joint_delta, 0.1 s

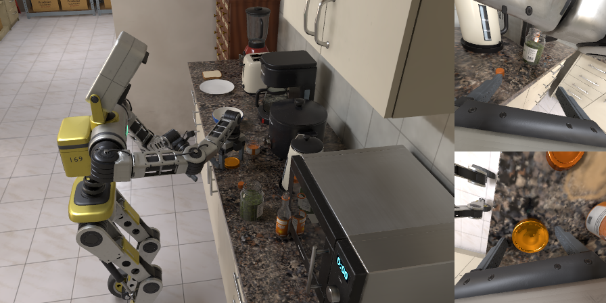R joints 79 -8 -72 50 -112 98 -68, 520 57 15, 0 -1 -100, 85 53 0, 97. L joints 23 18 -49 130 -161 57 14, 394 -79 77, 57 -76 -32, -80 -60 0, 110. Torso joints 402. Camera 252 -1388 1042, 14 82 -55, 99 -17 0

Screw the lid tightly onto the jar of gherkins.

R497501498501499497501500
